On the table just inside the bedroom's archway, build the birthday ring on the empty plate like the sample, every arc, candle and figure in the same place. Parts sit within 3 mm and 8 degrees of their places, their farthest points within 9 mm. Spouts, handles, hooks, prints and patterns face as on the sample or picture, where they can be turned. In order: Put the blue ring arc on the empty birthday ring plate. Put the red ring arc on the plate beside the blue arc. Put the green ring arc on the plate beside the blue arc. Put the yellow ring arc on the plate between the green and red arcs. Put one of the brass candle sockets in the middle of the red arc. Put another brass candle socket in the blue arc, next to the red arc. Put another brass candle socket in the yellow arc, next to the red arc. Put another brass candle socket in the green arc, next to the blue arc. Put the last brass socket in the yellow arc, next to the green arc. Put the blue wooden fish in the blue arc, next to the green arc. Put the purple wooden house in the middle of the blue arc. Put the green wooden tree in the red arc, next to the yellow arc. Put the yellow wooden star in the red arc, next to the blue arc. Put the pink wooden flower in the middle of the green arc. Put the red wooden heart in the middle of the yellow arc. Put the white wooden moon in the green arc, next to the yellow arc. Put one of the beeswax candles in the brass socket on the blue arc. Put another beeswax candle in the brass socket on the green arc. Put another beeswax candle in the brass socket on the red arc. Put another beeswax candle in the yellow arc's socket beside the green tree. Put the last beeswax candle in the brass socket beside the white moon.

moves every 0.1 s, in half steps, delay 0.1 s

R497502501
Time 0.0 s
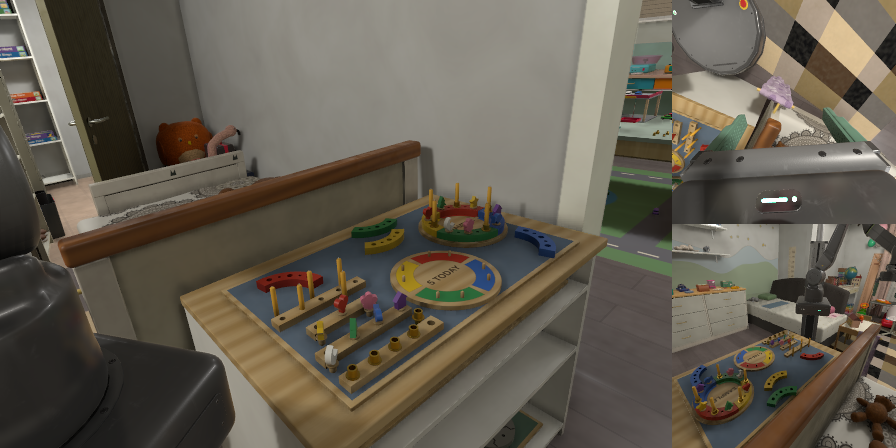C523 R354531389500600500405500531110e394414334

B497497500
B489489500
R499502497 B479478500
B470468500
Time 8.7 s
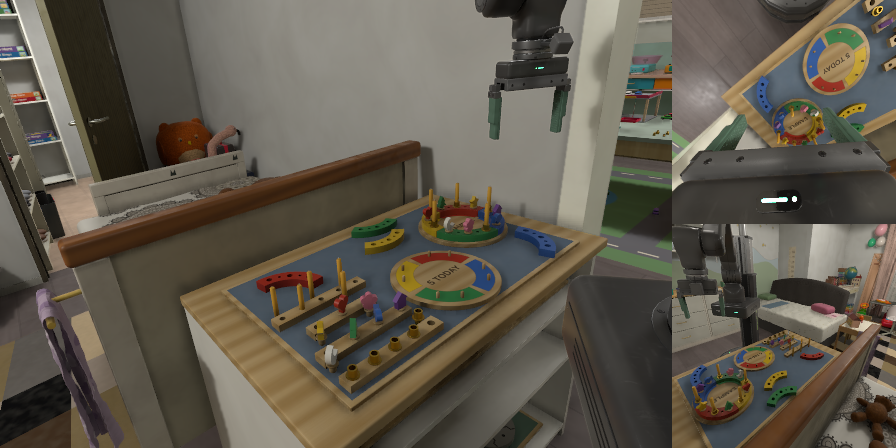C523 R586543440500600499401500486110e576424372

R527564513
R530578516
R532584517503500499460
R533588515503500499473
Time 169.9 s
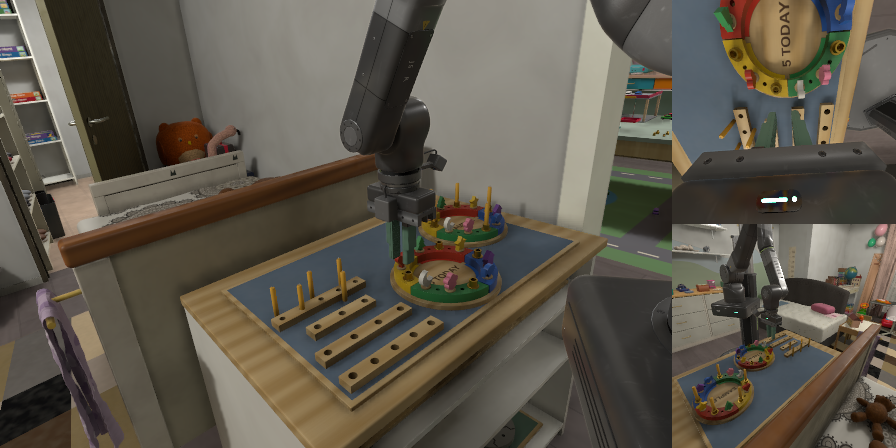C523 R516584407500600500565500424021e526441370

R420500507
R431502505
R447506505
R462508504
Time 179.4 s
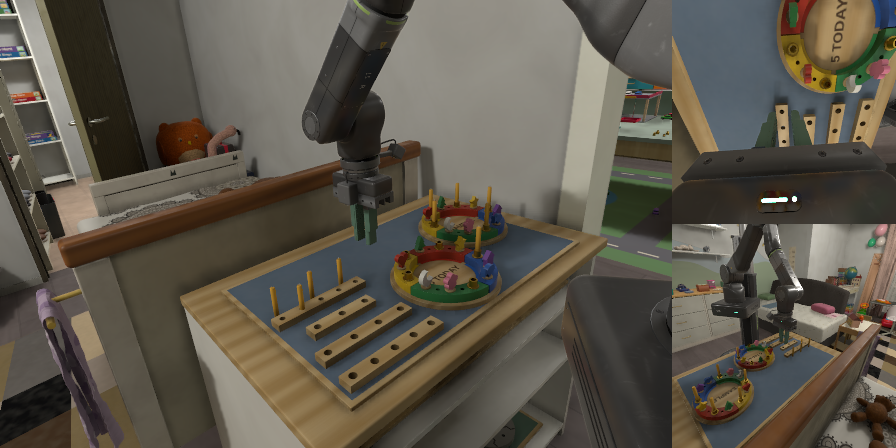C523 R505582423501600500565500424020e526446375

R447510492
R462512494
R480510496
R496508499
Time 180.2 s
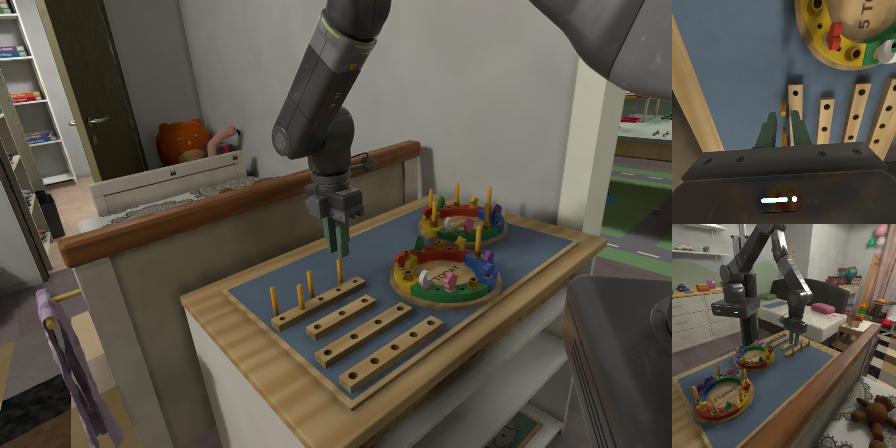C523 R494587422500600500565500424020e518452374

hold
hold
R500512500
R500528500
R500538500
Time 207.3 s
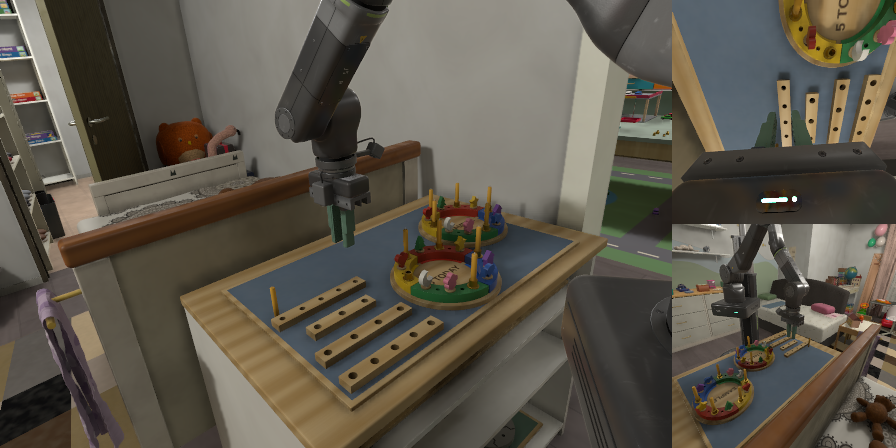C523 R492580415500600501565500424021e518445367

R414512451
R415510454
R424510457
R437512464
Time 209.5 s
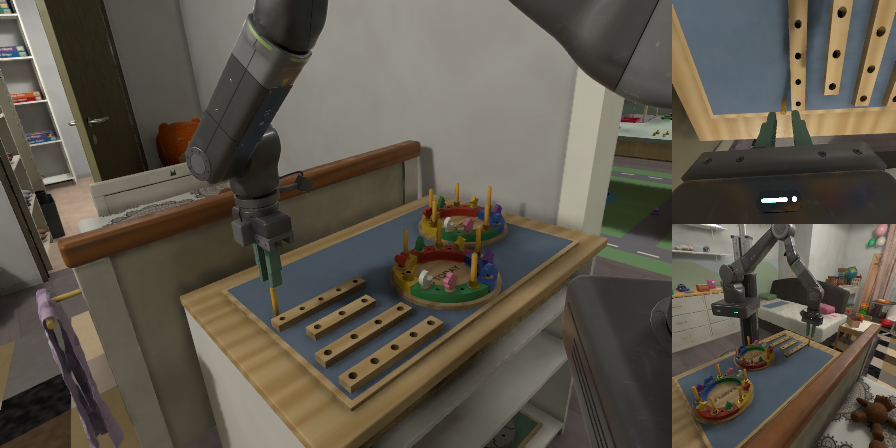C523 R465588400500600500565500424021e503455358

R503538499
R501530498
R500522500
hold
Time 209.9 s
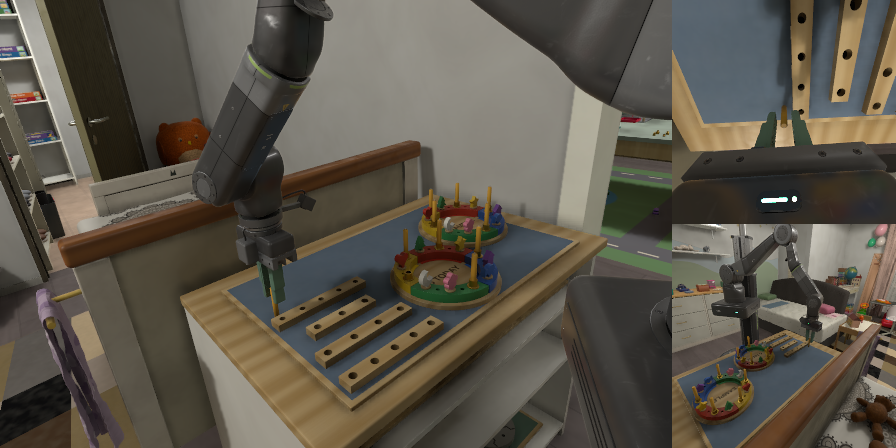C523 R465596401500600500565500424021e499462360

R503502499
R503498499500500500479
hold
hold
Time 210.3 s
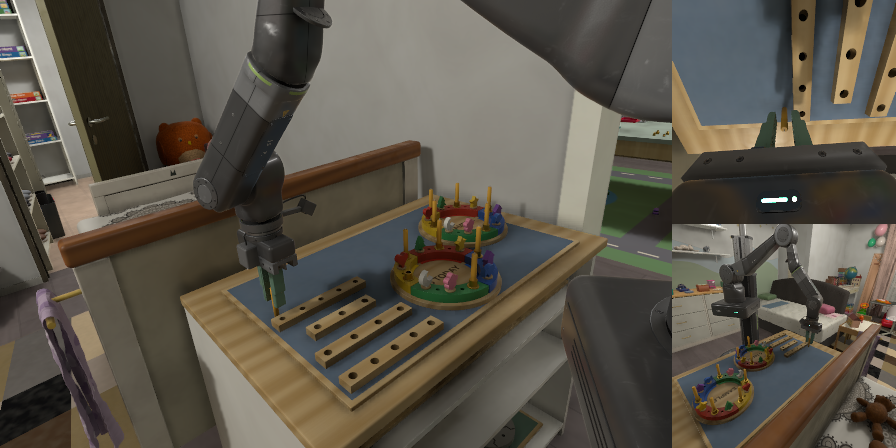C523 R465597401500600500565500424021e499462360

hold
hold
hold
R501480498
R504462500
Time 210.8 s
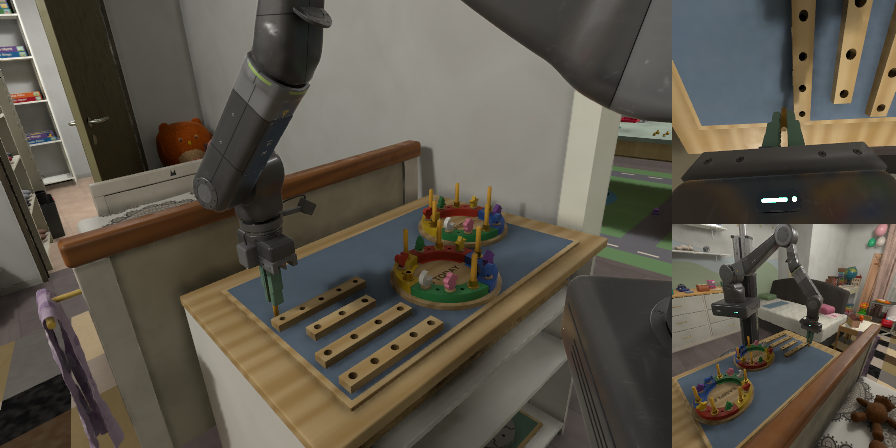C523 R465597401500600500565500424008e499462360

R522452504
R546454509
R570464514
R590476518
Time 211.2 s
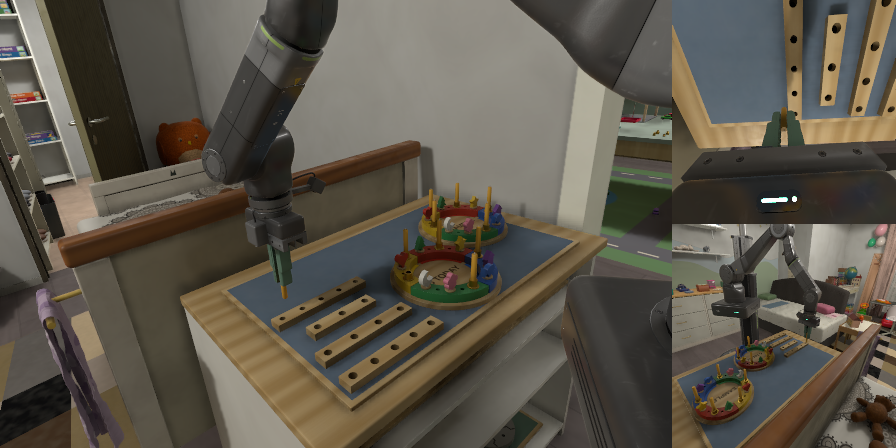C523 R474586403500600500565501424008e507452360

R600486520
R600490520
R599490522
R599490522
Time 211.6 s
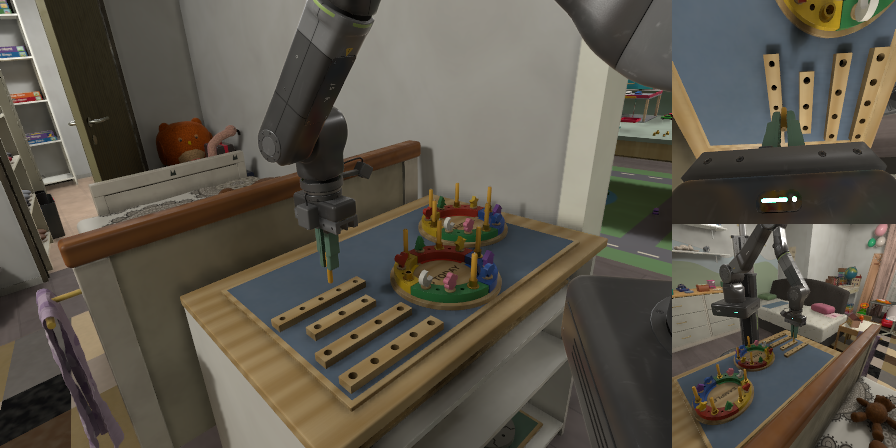C523 R493584407500600500565500424008e515446365

R600492520
R598492519
R588494517
R576496515
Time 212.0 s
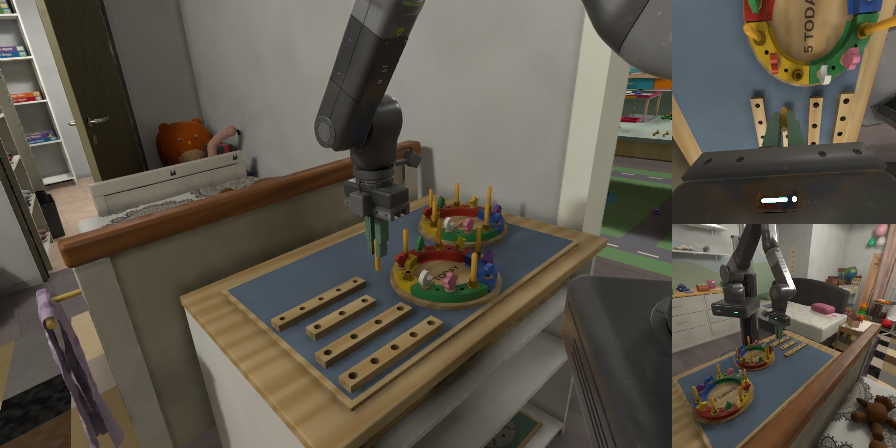C523 R514583411499600500565500424008e526442371

R558500510
R542504508
R522506504
R509506499
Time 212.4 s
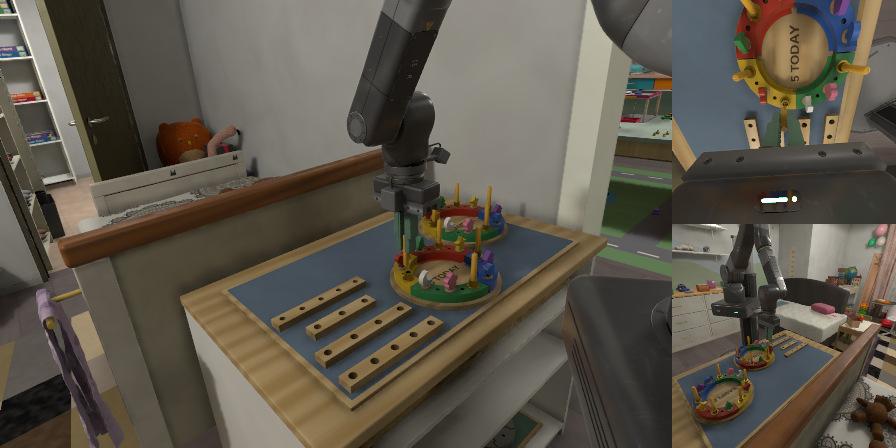C523 R526583414500600500565500424008e534441375

R501504496
R501504498
hold
hold
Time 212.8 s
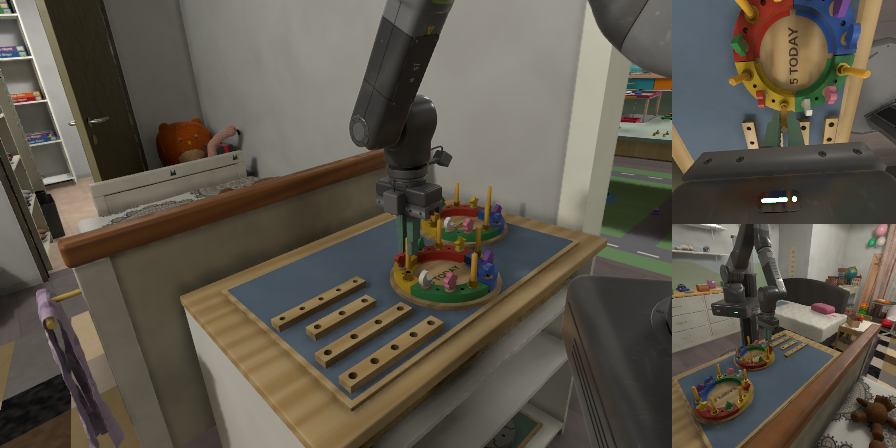C523 R526584414500600500565500424008e533441376

hold
R501500498
R501504498500498500500
R501506498
R501506498
R501508498
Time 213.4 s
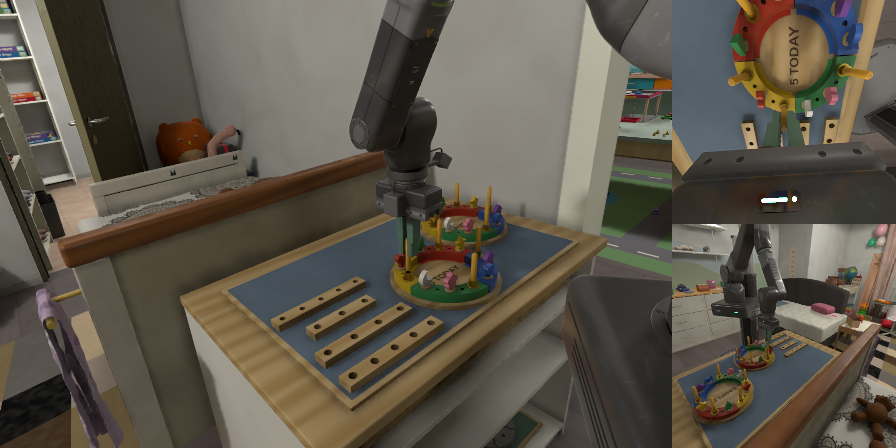C523 R526586414500600500566500425008e533442377

R501510498
R500510500
R500508500
R501508498
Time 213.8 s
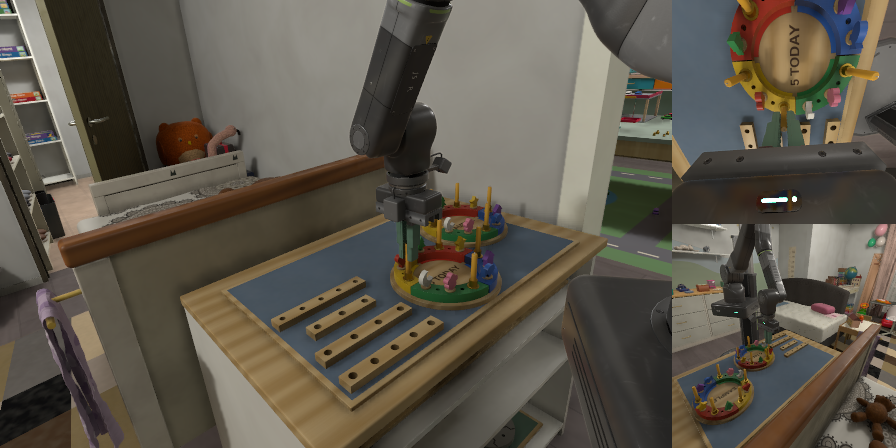C523 R526588414500600500566500425008e532444378

R501510498
R501510498
R501512498
R501512498
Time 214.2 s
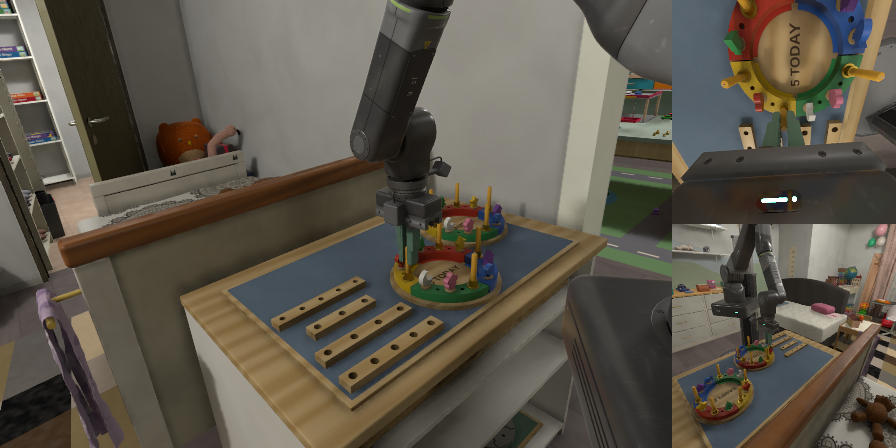C523 R526590414500600500566500425008e531445379

R500514500
R502516501
hold
hold
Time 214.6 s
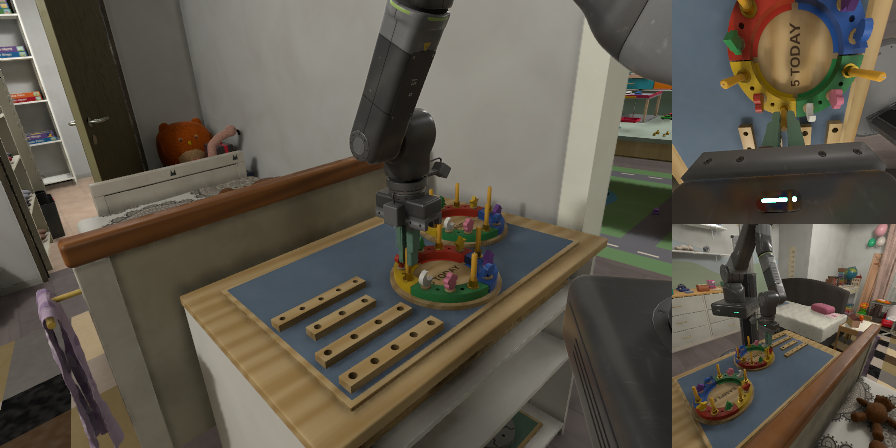C523 R526590414500600500566500425008e531446379

R501508498
R501500498500500500512
R501498498
hold
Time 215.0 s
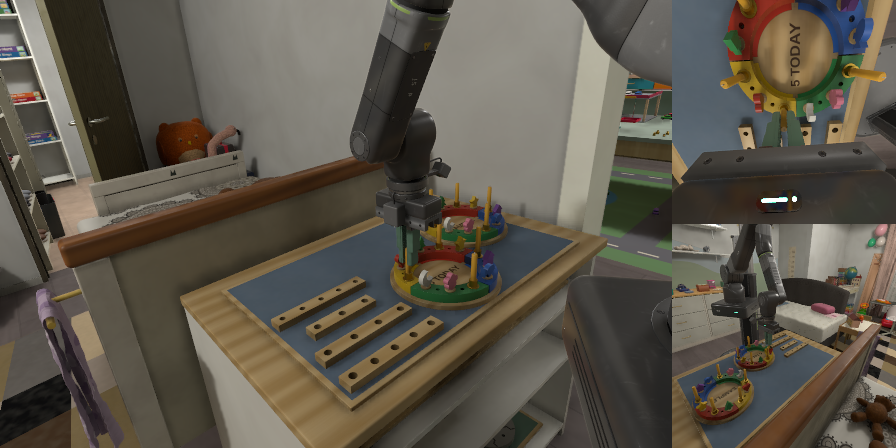C523 R526590414500600500566500425008e531445379

hold
hold
hold
R503494499
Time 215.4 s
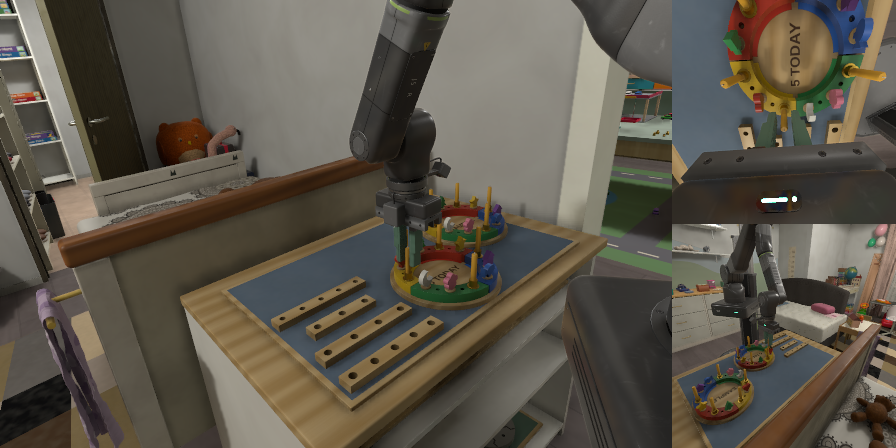C523 R526590414500600500566500425020e531445379

R503478499
R501460498500500500540
R501444496500500500540
R503434493500500500528
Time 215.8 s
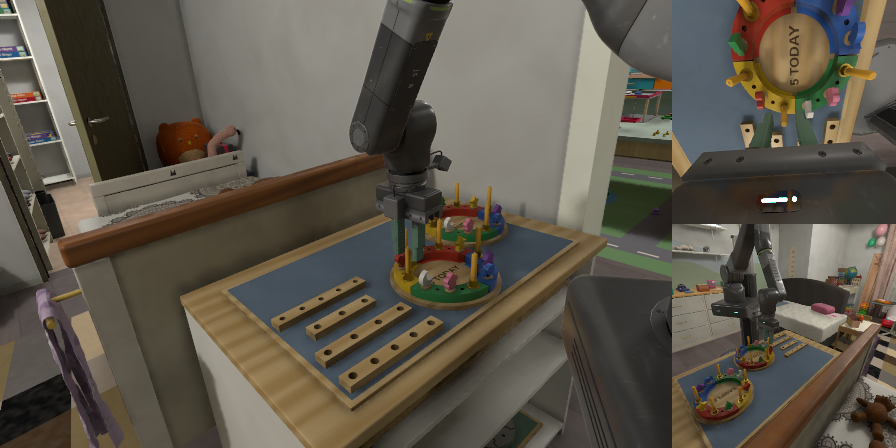C523 R526584414500600500566500425052e534439375

R510424480
R515420467
R519422458
R520428454
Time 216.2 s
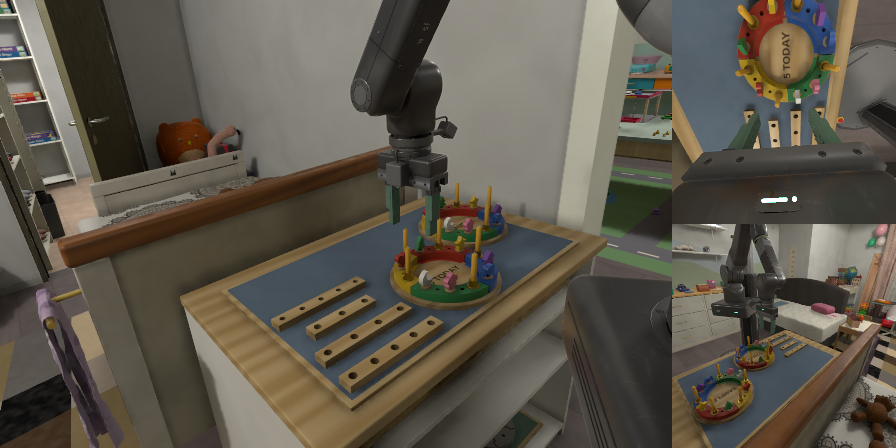C523 R528567409500600500566500425069e542426363

R519438458
R517448464
R514462469
R510474474
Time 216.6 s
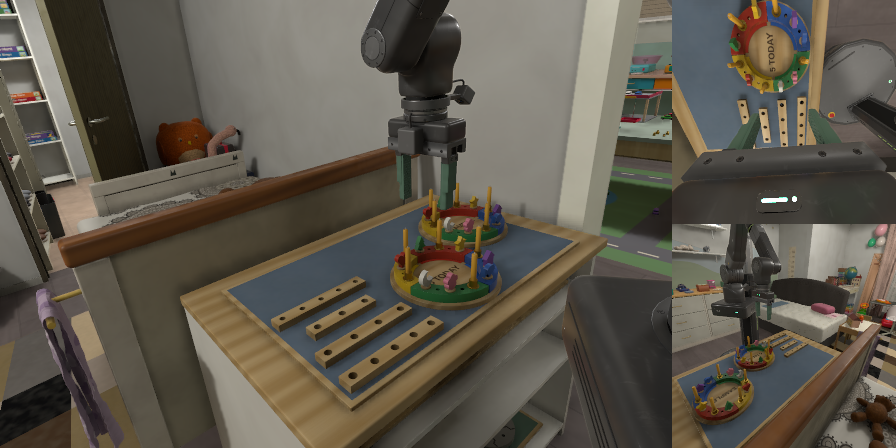C523 R532554400500600500566500424069e549417351

R505486487
hold
R502500501
hold
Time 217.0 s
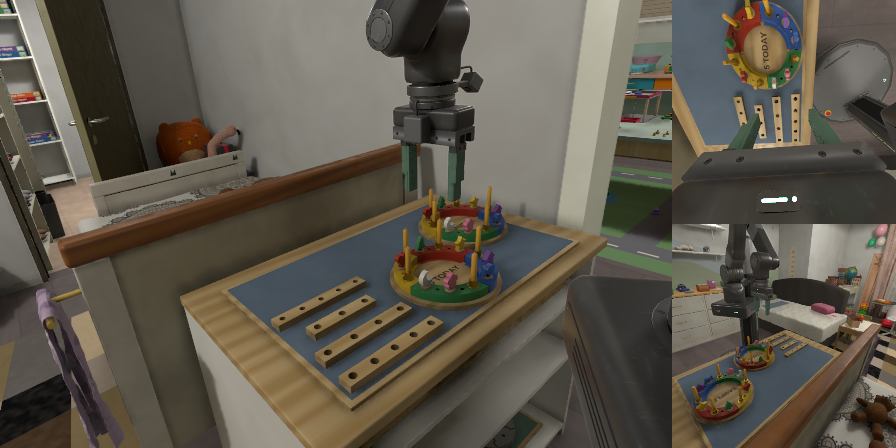C523 R533552398500600500566500425069e550416349

hold
hold
hold
hold
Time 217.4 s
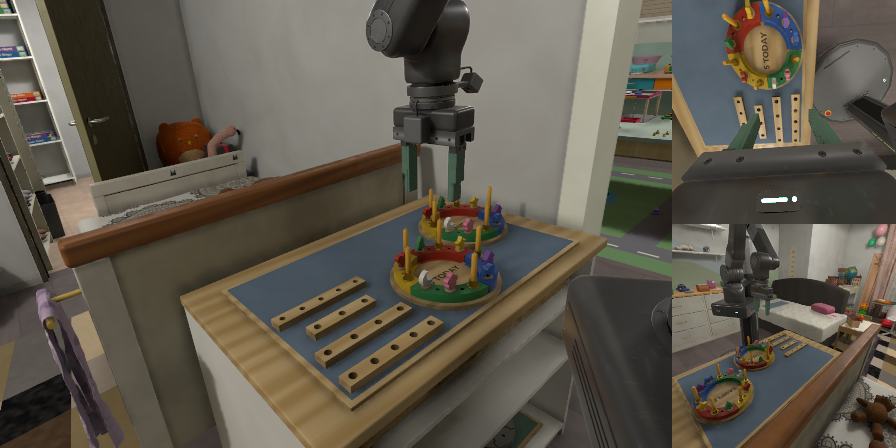C523 R533552398500600500566500425069e550416349

hold
hold
hold
hold
